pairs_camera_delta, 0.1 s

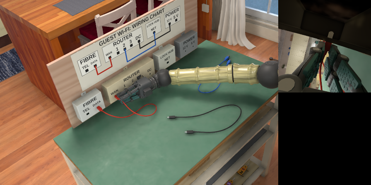R -76 26 1373, -85 42 -31, 14 75 64, 12. Camera 970, -13 -75 -64

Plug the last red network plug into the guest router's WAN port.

position x=+1 y=-1 z=+0 rotation rx=+0.0 ry=+0.0 rz=+0.1 grip=+20
